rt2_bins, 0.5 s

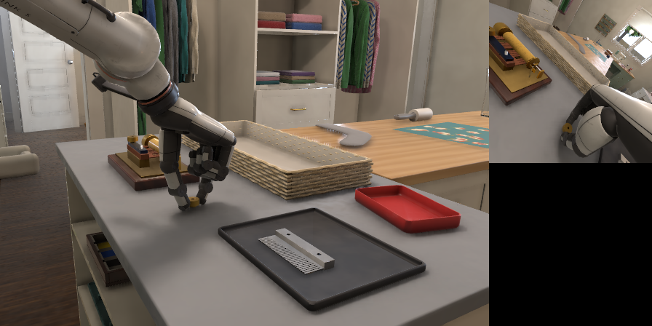R 536 -204 24, 0 0 -100, 88 -47 0, 7, tips 21 46 176, 22 86 177, 9 64 89, -15 61 79, -31 59 72. Camera -135 -503 287, 92 28 -26, 29 -96 2

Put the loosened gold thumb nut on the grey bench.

0 128 127 127 128 128 128 232 127 118 130 127 138 130 128 128 128 128 128 128 128 128 128
